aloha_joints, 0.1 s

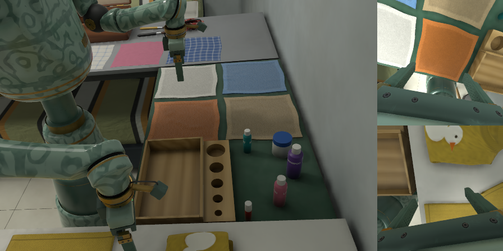R joints -23 48 8 95 75 -89 20, 243 -503 910, 0 0 -100, 8 -100 0, 105. L joints 21 -6 -27 85 53 -133 71, 408 62 970, 0 0 -100, -10 -99 0, 105. Torso joints 531. Base. Camera 387 -948 1537, 2 78 -63, 99 -10 -10
[0.361, -0.106, -0.468, 1.488, 0.924, -2.329, 1.248, 0.95, -0.398, 0.832, 0.132, 1.661, 1.306, -1.562, 0.356, 0.95, 0.531, 0.000, 0.000, 0.000]

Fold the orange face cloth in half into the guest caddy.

[0.367, -0.062, -0.489, 1.507, 0.975, -2.333, 1.113, 0.92, -0.374, 0.846, 0.060, 1.779, 1.304, -1.627, 0.409, 0.92, 0.531, 0.000, 0.000, 0.000]
